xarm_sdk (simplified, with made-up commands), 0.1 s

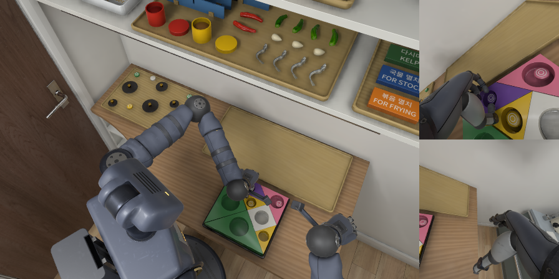R 492 -260 1077, 0 0 -100, 100 0 0, 96, tips 15 -12 123, 21 106 124, 4 106 125, -13 107 122, -28 104 102. L 456 43 854, 0 -1 -100, -87 -50 0, 16, tips 18 -25 107, 18 -67 108, 6 -45 63, -10 -42 56, -22 -42 51. Base. Camera 91 -295 2043, 26 44 -86, 84 -55 -3
right.set_servo_cartesian([491.6, -260.2, 1076.9, -180.0, 0.0, 90.0])
right.set_gripper_position(850)
right.move_thumb(15.0, -12.1, 123.1)
right.move_index(21.1, 105.7, 124.2)
right.move_middle(4.0, 106.3, 125.3)
right.move_ring(-12.5, 106.7, 121.6)
right.move_little(-28.2, 104.4, 102.2)
left.set_servo_cartesian([455.8, 43.4, 854.0, 180.0, -0.4, -60.1])
left.set_gripper_position(142)
left.move_thumb(17.6, -24.8, 107.0)
left.move_index(17.5, -67.1, 107.8)
left.move_middle(6.4, -44.7, 62.8)
left.move_ring(-10.2, -41.6, 56.2)
left.move_little(-22.0, -41.9, 50.9)
base.move(0.0, 0.0, 0.0)

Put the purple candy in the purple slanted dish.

right.set_servo_cartesian([491.7, -260.2, 1076.9, -180.0, 0.0, 90.0])
right.move_thumb(14.9, -12.0, 123.1)
left.set_servo_cartesian([455.8, 43.5, 853.9, 179.9, -0.4, -60.0])
left.set_gripper_position(179)
left.move_thumb(17.1, -22.8, 107.1)
left.move_index(16.6, -72.3, 107.8)
left.move_middle(6.4, -43.2, 68.8)
left.move_ring(-10.2, -41.1, 59.2)
left.move_little(-22.0, -40.4, 54.4)
